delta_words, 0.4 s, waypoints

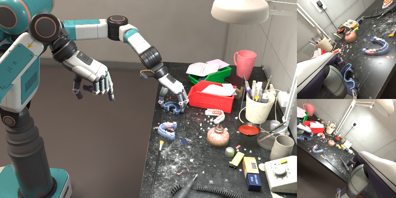R -142 453 717, 0 100 0, 99 0 -11, 46, tips 15 3 121, 15 91 122, 6 36 87, -9 32 79, -18 33 70. L 101 714 1048, 1 100 -7, -91 4 42, 70, tips 15 -5 123, 21 -92 122, 4 -88 123, -12 -82 120, -28 -83 106. Camera 735, 0 54 84, 100 0 0

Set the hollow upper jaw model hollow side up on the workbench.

R right 3 down 1 tipaway 0 close 23t501516485i501482484m500500500r500500500l500500500 L right 3 down 2 away 1 open 4t501502500i500497500m500497500r500498500l500498500
